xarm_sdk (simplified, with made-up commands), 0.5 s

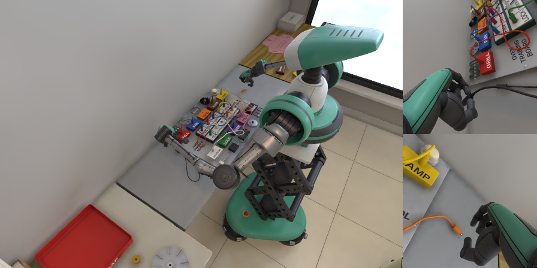R 431 -364 883, -8 -25 -97, 97 -22 -2, 14, tips 17 27 107, 17 67 108, 6 43 75, -10 40 67, -22 39 60. L 524 343 920, 22 7 -97, -42 91 -3, 1, tips 18 -35 106, 19 -59 107, 6 -45 63, -10 -43 56, -22 -42 51. Base. Camera -98 951 1942, 37 -55 -75, -83 -56 0
right.set_servo_cartesian([431.1, -363.6, 882.6, -178.9, 15.0, 77.3])
right.set_gripper_position(120)
right.move_thumb(17.1, 26.7, 106.9)
right.move_index(17.2, 67.0, 107.8)
right.move_middle(6.2, 43.5, 74.7)
right.move_ring(-9.9, 40.1, 66.6)
right.move_little(-21.6, 39.2, 60.0)
left.set_servo_cartesian([524.2, 342.9, 920.4, -178.2, 13.3, -154.6])
left.set_gripper_position(12)
left.move_thumb(17.8, -35.4, 106.2)
left.move_index(18.6, -59.0, 107.0)
left.move_middle(6.4, -44.6, 63.3)
left.move_ring(-9.8, -42.8, 56.3)
left.move_little(-21.9, -42.0, 51.1)
base.move(0.0, 0.0, 0.0)

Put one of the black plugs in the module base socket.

right.set_servo_cartesian([442.6, -369.3, 850.4, -180.0, 25.8, 69.6])
right.set_gripper_position(121)
right.move_thumb(17.0, 26.6, 106.9)
right.move_index(16.7, 67.0, 107.8)
right.move_middle(6.2, 43.5, 74.8)
right.move_ring(-9.9, 40.1, 66.7)
right.move_little(-21.4, 39.2, 60.1)
left.set_servo_cartesian([512.9, 313.0, 950.6, -180.5, -2.0, -138.1])
left.set_gripper_position(0)
left.move_thumb(18.3, -44.4, 102.8)
left.move_index(20.6, -48.4, 100.1)
left.move_middle(6.4, -44.5, 63.7)
left.move_ring(-9.9, -42.9, 56.1)
left.move_little(-21.7, -41.5, 51.5)
